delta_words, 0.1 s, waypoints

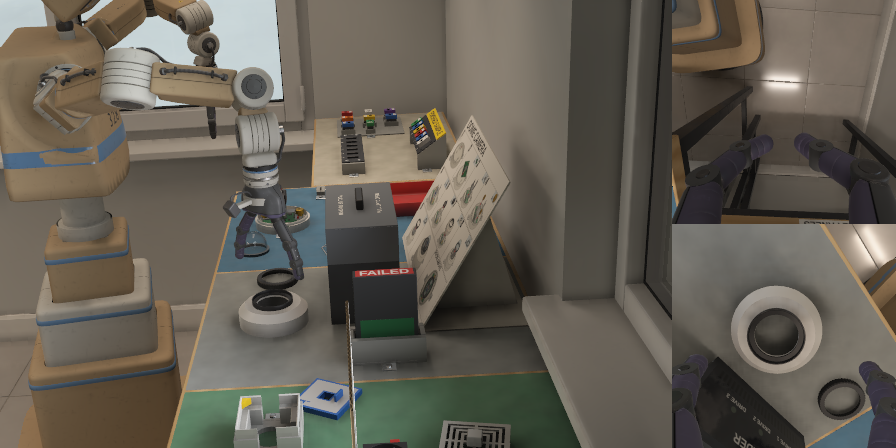R -158 654 1505, -1 100 1, -75 -1 67, 126, tips 0 -75 146, 0 74 146. L -367 658 2405, 0 100 0, -11 0 99, 17, tips 0 17 146, 0 -17 147. Base. Camera 1526, -2 36 93, 100 6 0

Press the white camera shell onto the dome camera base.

R right 4 down 36 near 14 tipnear 1t500500500i500501500 L left 1 away 1 tipaway 0 open 1t500500500i500500499 B500501500
